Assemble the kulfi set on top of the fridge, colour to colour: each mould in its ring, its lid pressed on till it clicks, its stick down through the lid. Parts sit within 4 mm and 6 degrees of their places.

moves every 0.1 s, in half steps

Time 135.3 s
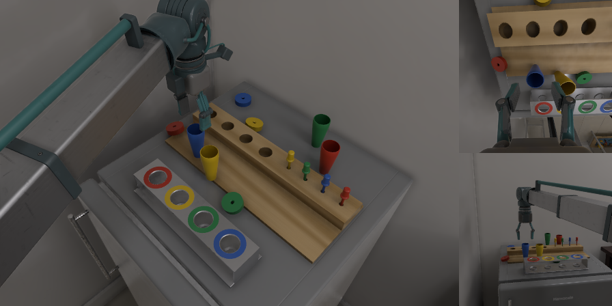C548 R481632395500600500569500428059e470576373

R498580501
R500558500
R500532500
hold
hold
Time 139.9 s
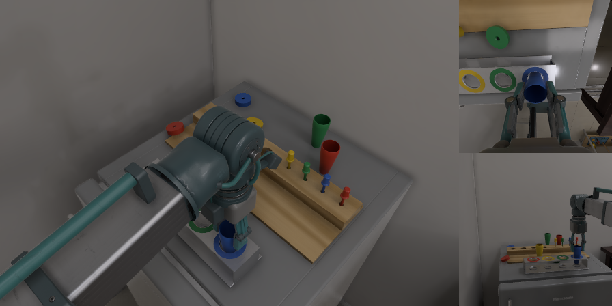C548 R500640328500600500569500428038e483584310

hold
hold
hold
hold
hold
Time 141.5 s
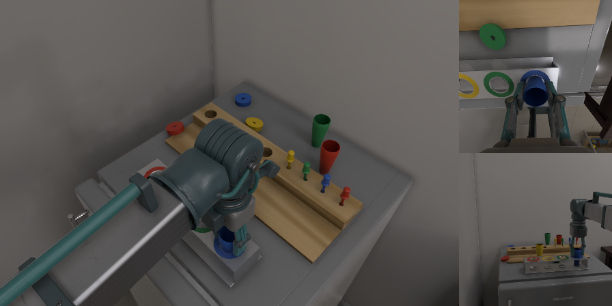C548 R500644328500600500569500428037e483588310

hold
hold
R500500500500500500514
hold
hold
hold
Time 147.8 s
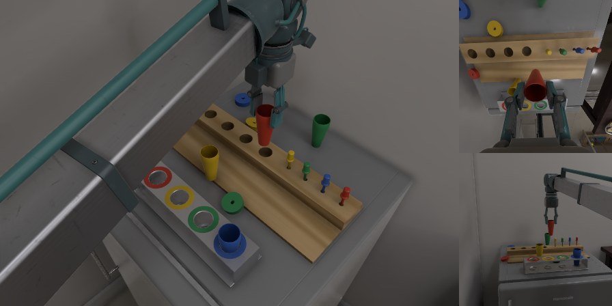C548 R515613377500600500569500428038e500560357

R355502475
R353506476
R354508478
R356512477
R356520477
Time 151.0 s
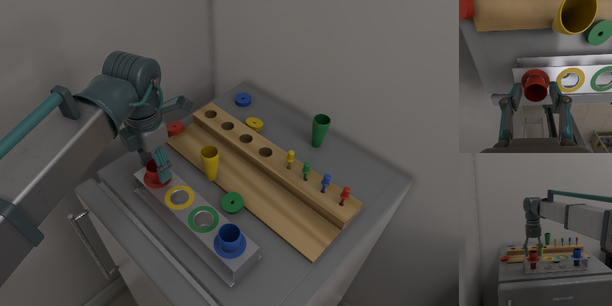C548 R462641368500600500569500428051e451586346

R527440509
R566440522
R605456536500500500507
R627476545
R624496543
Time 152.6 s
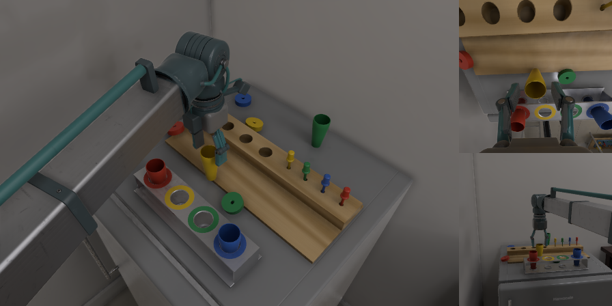C548 R490640378500600500569500428058e477584356

R499514498
hold
R500502500500500500477
R500500500
hold
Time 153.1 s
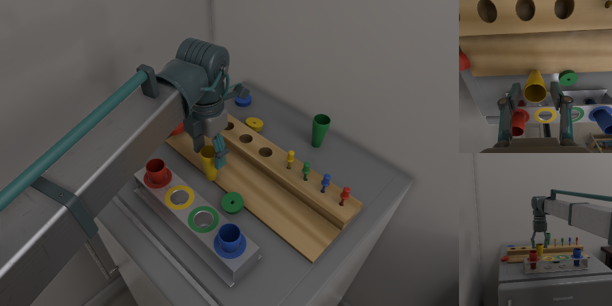C548 R490642377500600500569500428050e477586356

hold
hold
hold
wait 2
R499478498
R496456493
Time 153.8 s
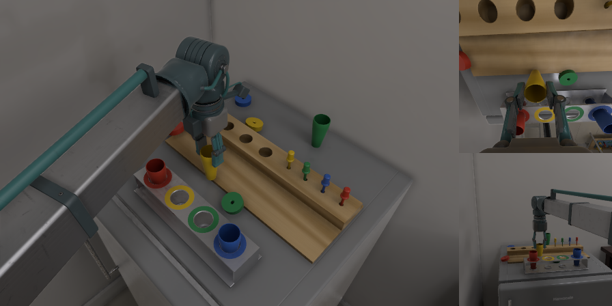C548 R490640377500600500569500428038e477586356

R485430476
R470422455
R456424433
R446436418
R441454409
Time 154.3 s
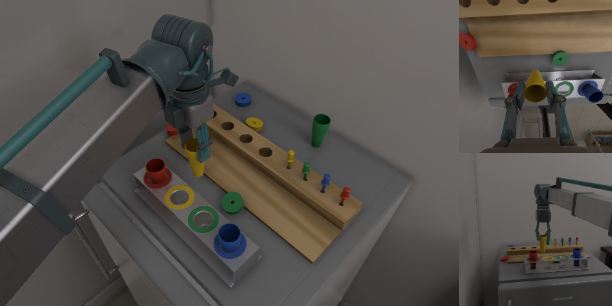C548 R482626367500600500569500428038e471573347

R441474409
R454500430
R469522454
R485526476
R495518492498500501500
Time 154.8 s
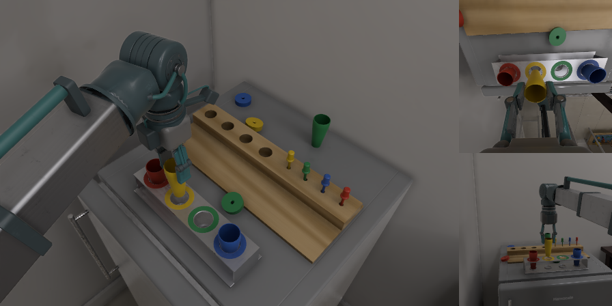C548 R475627355500600500569500428038e462573334

hold
hold
R500526500
R500552500
R500570500
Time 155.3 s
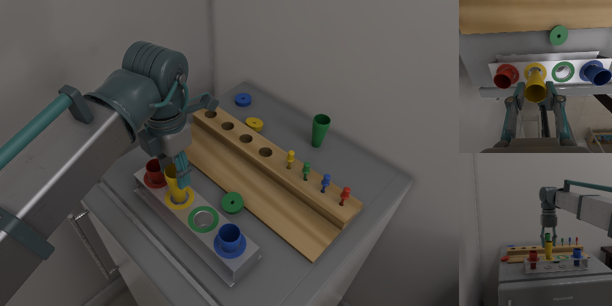C548 R475632355500600500569500428038e462576334

R500572500
R500558500
R500544500
R500524500
R500512500
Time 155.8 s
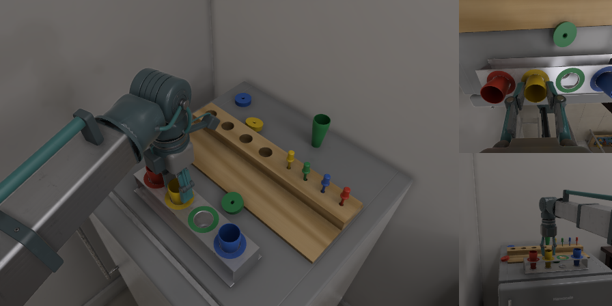C548 R475642355500600500569500428038e462586334

hold
hold
R500502500498500501513
hold
hold
hold
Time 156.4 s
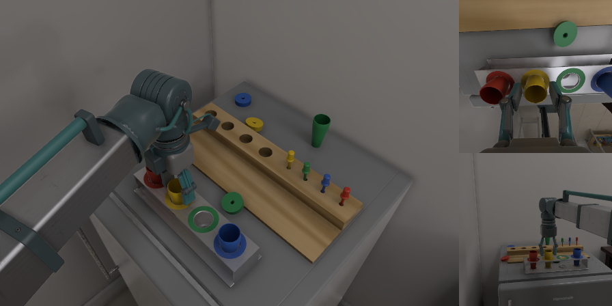C548 R475642355500600499569500428051e463586334

hold
hold
R500486500
R501462502
R520444513502500499500
R551440532
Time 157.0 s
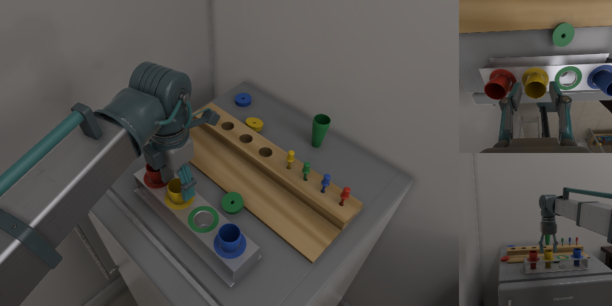C548 R475638356500600499569500428051e463583334

R584454551503500498507
R605474566
R617490573502500496500
R620498576502500496500
R620502576504500495500
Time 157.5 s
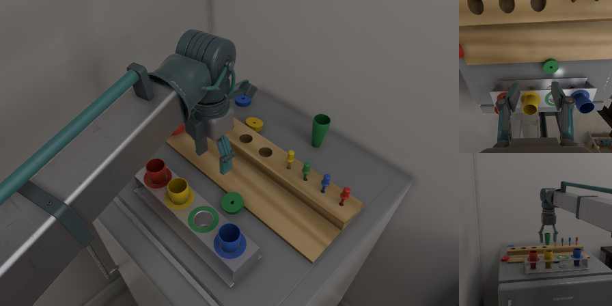C548 R495632368501600501569500428058e481577346

R621504573
R621504573504500495500
R619502574504500495500
R619502574
R619502574504500495500
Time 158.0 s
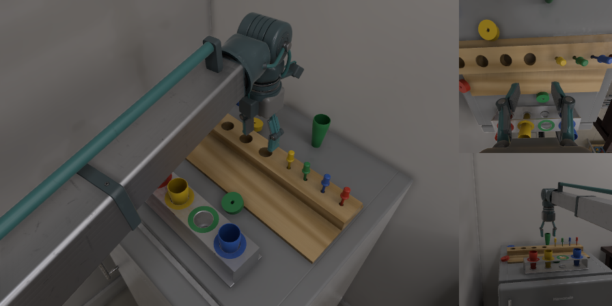C548 R519632382504600503569500428058e503577360

R620502576
R620502576504500495500
R619502574
R617504573505500497500
R607510565505500497500
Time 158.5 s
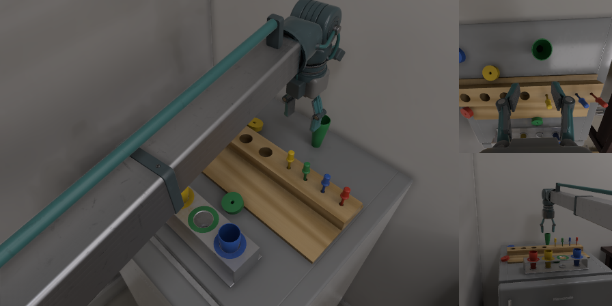C548 R543633397506600505569500428058e525578375

R587520552
R557522535
R529516520501500497500
hold
hold
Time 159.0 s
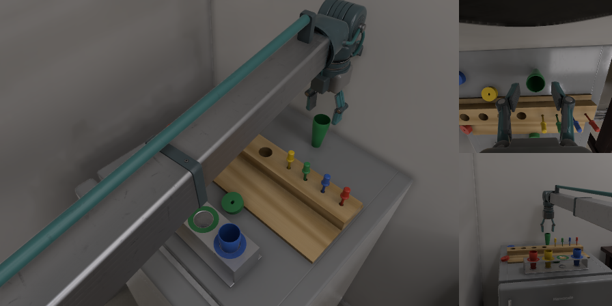C548 R555636404507599507569500428058e535581381

hold
R500520500
R501540502
R501550502
R501544502
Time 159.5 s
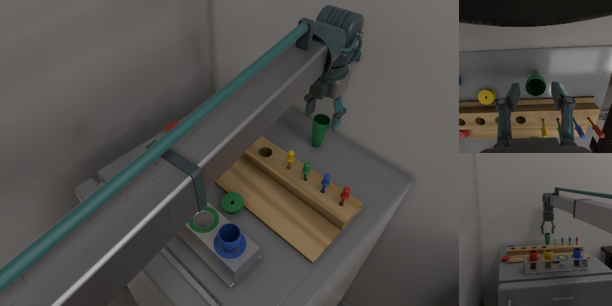C548 R555641404508599507569500428058e535585381

R501526502
hold
hold
R500502500500500500477
hold
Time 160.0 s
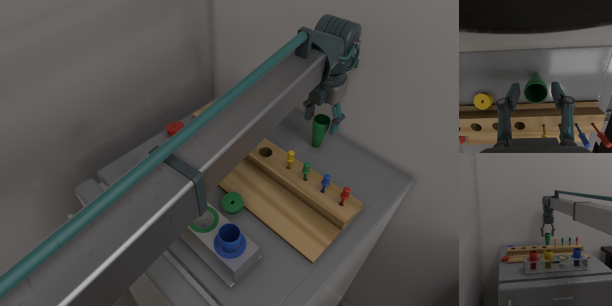C548 R556644405508599507569500428058e535588382

hold
hold
hold
hold
hold
hold
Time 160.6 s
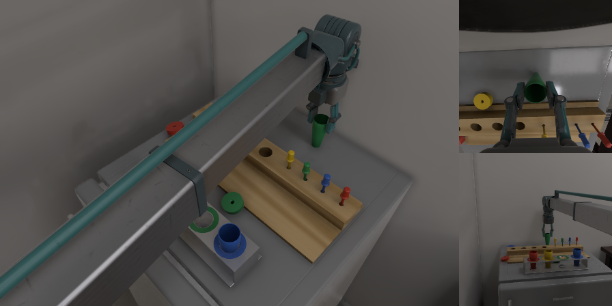C548 R556644405508599507569500428039e535588381

R499470498
R497440495
R485402483
R470384471
R448384450
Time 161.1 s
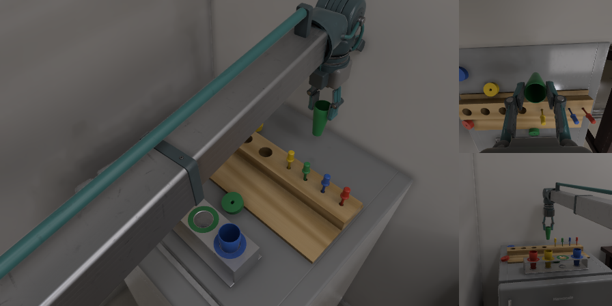C548 R553629402508599507569500428039e534577380

R427400432
R409426415
R398450405
R392474400
R391490398
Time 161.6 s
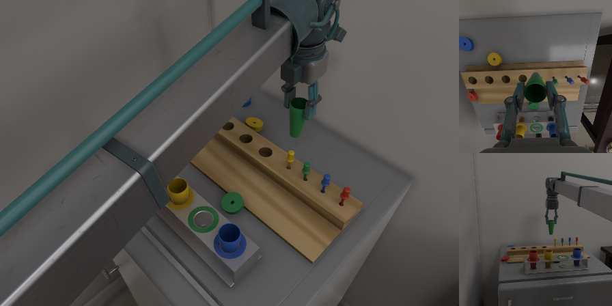C548 R534616385508599507569500428039e516564363

R390504396
R390514396
R390520396
R391520398
R391522398
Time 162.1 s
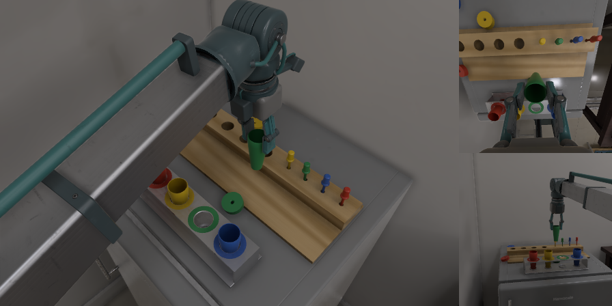C548 R512619364508599507569500428039e494566342

R391522398
R391524398
R395524400
R412530416
R432534436
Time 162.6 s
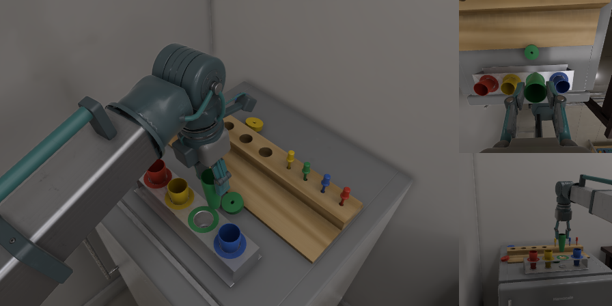C548 R491624345508599507569500428039e474571322

R461526463
hold
R495504496
hold
hold
R500526500
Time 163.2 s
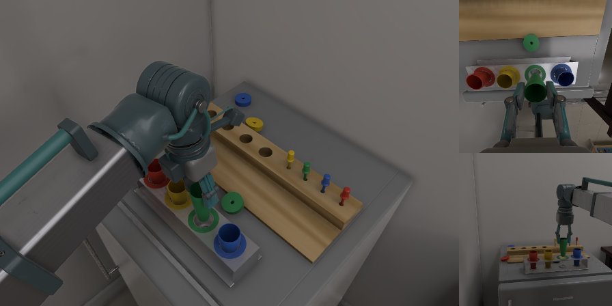C548 R487627342508599507569500428039e469574318

R500552500501500502500
R500570500
R500572500
R500558500
R500544500
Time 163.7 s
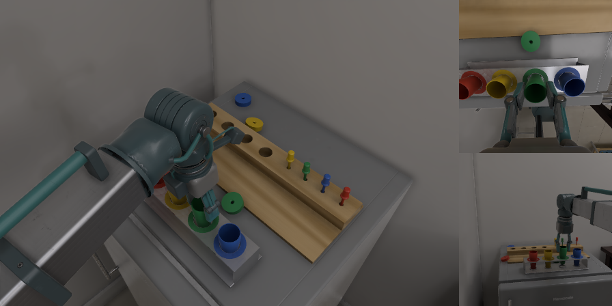C548 R487639342507600507569500428039e469584317

R500524500
hold
hold
hold
R500502500500500500513
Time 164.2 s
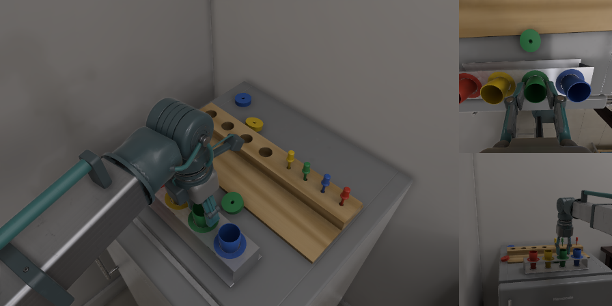C548 R487642342507599507569500428039e469586317

hold
hold
hold
hold
hold
R500486500
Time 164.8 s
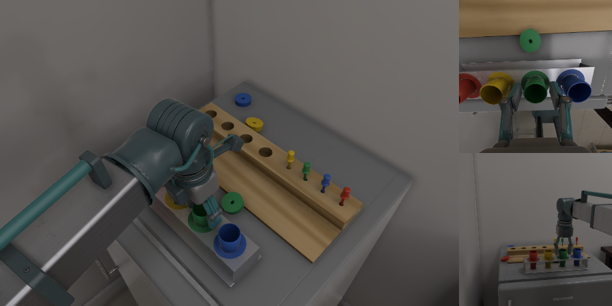C548 R487642342507599507569500428052e469587317

R497464499
R506446510
R524442530
R546466554500500500512
R561506571
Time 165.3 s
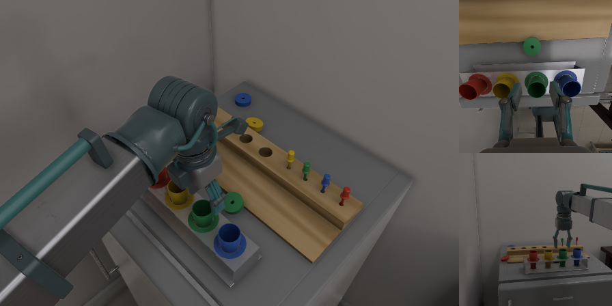C548 R489634344507599508569500428052e472579321

R563548574
R555580565
R540592548498502501500
R524586530
R511564514
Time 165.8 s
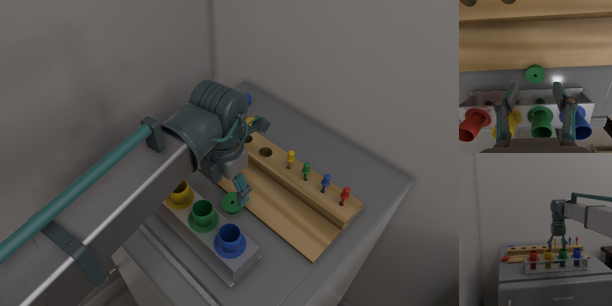C548 R500645357507600507569500428064e482591333

hold
R501514502
R500504500
hold
hold
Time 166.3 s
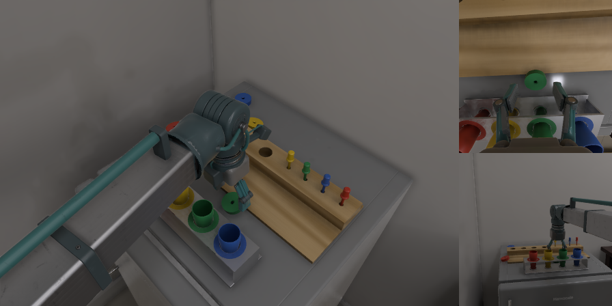C548 R501651358507600507569500427064e483595334

R501516502
R501534502
R502544503
R501540502
R501524502
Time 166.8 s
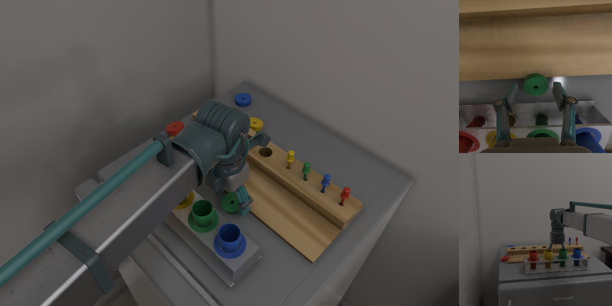C548 R501657358507600507569500427064e483600334

hold
hold
R500502500500500500468
hold
hold
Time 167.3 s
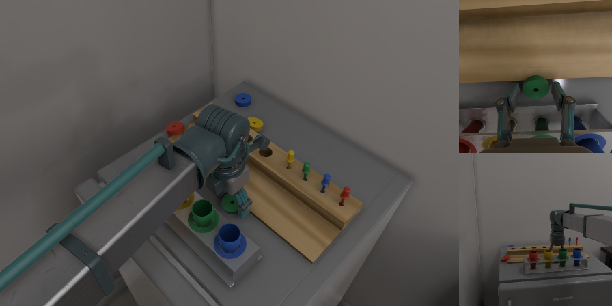C548 R501659358507600507569500427055e483601334

hold
hold
hold
hold
hold
R499472498
